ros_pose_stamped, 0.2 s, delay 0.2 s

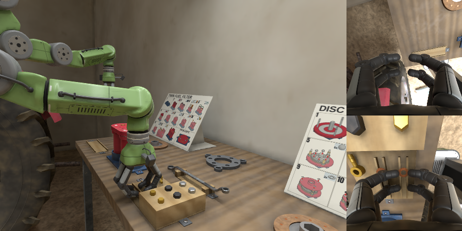R 413 -225 810, 0 1 -100, -100 -1 0, 15, tips 18 -17 130, 18 14 130, -18 13 131, -18 -16 131. L 529 458 1032, 0 0 -100, -24 -97 0, 15, tips 19 15 131, 18 -16 131, -18 -15 131, -18 16 131. Base. Camera 195 -734 1109, 54 83 -14, 84 -54 2
right_pose: {position: {x: 0.4131, y: -0.2248, z: 0.8097}, orientation: {x: -0.710, y: 0.704, z: 0.002, w: 0.002}}
right_gripper: {position: 0.0152}
right_thumb: {thumb_x: 0.0180, thumb_y: -0.0167, thumb_z: 0.1305}
right_index: {index_x: 0.0184, index_y: 0.0144, index_z: 0.1305}
right_middle: {middle_x: -0.0184, middle_y: 0.0135, middle_z: 0.1312}
right_ring: {ring_x: -0.0184, ring_y: -0.0155, ring_z: 0.1312}
left_pose: {position: {x: 0.5286, y: 0.4578, z: 1.0322}, orientation: {x: 0.993, y: -0.119, z: -0.002, w: 0.002}}
left_gripper: {position: 0.0150}
left_thumb: {thumb_x: 0.0187, thumb_y: 0.0155, thumb_z: 0.1307}
left_index: {index_x: 0.0184, index_y: -0.0155, index_z: 0.1310}
left_middle: {middle_x: -0.0184, middle_y: -0.0154, middle_z: 0.1306}
left_ring: {ring_x: -0.0184, ring_y: 0.0157, ring_z: 0.1308}
base: {forward: 0.0000, left: 0.0000, turn_left: 0.000}

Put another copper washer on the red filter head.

right_pose: {position: {x: 0.4130, y: -0.2244, z: 0.8211}, orientation: {x: -0.711, y: 0.703, z: 0.002, w: 0.002}}
right_gripper: {position: 0.0005}
right_thumb: {thumb_x: 0.0181, thumb_y: -0.0135, thumb_z: 0.1294}
right_index: {index_x: 0.0184, index_y: 0.0095, index_z: 0.1277}
right_middle: {middle_x: -0.0184, middle_y: 0.0077, middle_z: 0.1280}
right_ring: {ring_x: -0.0184, ring_y: -0.0091, ring_z: 0.1280}
left_gripper: {position: 0.0151}
left_thumb: {thumb_x: 0.0187, thumb_y: 0.0159, thumb_z: 0.1307}
left_index: {index_x: 0.0184, index_y: -0.0156, index_z: 0.1309}
left_middle: {middle_x: -0.0184, middle_y: -0.0147, middle_z: 0.1306}
left_ring: {ring_x: -0.0184, ring_y: 0.0158, ring_z: 0.1308}
base: {forward: 0.0000, left: -0.0001, turn_left: 0.000}
